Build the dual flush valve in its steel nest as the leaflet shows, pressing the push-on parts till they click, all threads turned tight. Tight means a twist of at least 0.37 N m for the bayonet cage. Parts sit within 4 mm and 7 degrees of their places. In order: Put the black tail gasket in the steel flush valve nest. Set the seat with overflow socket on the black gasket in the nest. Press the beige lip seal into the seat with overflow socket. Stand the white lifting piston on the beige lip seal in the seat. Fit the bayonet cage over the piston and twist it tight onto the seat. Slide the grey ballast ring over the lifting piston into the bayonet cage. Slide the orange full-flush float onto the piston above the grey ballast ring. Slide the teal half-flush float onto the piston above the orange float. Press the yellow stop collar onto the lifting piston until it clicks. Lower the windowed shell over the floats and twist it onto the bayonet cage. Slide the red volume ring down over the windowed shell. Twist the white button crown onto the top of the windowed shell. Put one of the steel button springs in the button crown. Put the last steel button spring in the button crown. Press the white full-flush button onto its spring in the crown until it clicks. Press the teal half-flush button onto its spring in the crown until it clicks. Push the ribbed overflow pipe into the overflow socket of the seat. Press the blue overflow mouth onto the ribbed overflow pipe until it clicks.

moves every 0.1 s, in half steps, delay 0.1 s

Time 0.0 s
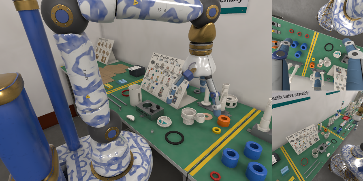C527 R541569363501600500457500590142t500418647i571541647m429541647e461501349

hold
E490501
E466505
E432509
E401513
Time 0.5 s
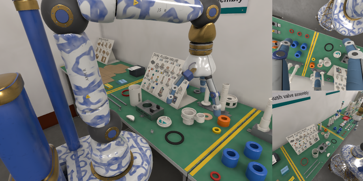C527 R541569363501600500457500590142t500418647i571541647m429541647e461501349

E380516
E376516
E389515
E419511
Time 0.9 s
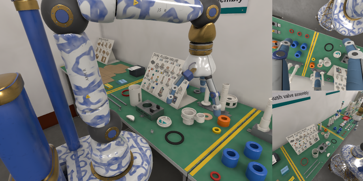C527 R541569363501600500457500590142t500418647i571541647m429541647e461501349

hold
hold
hold
hold
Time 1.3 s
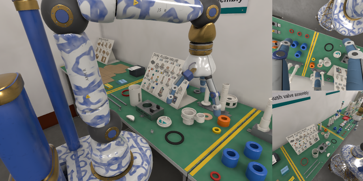C527 R541569363501600500457500590142t500418647i571541647m429541647e461501349

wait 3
R500496500
R500486500e500486500
R500472500e500470500
R500458500e500458500
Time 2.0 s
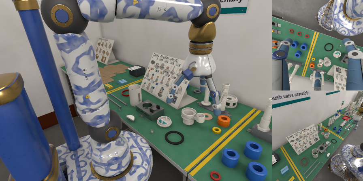C527 R541568363501600500457500590142t500418647i571541647m429541647e461500349

R500448500e500456500
R500444500e500456500
R500452500e500458500
R500460500e500458500
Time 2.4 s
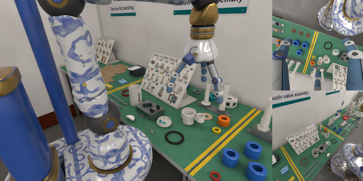C527 R541557363501600500457500590142t500418647i571541647m429541647e461491349

R500460500e500458500
R500460500e500458500
R500458500e500458500
R500460500e500458500
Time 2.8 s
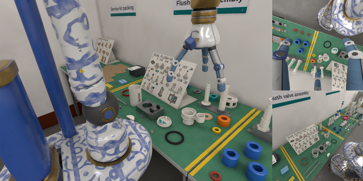C527 R541548363501600500457500590142t500418647i571541647m429541647e461482349

R500468500e500458500
R500484500e502470500
hold
hold
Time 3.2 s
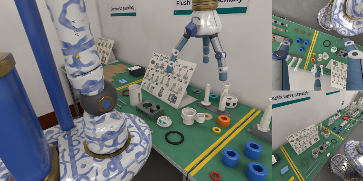C527 R541542363501600500457500590142t500418647i571541647m429541647e461474349

hold
hold
hold
R500498500 B500503503
B499511510
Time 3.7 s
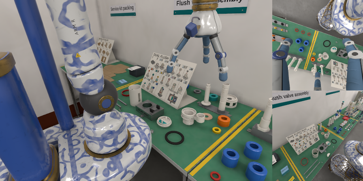C527 R541542363501600500457500590142t500418647i571541647m429541647e461474349

B497522519
B496531527
B495537533
B494541536
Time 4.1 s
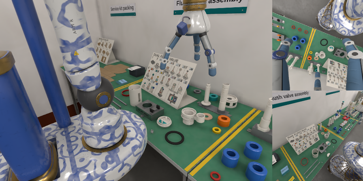C527 R536542374501600500453500588142t500418647i571541647m429541647e457474356

B494543537
B494542537
B495538534
B496531527
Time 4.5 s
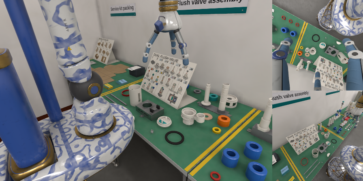C527 R522542398501600500444500583142t500418647i571541647m429541647e446474371

B497522519
B499512511
hold
hold
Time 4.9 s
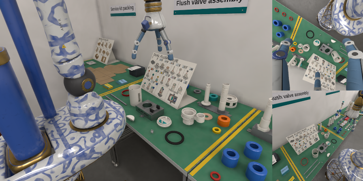C527 R514542411501600500439500579142t500418647i571541647m429541647e440474379

hold
hold
hold
hold
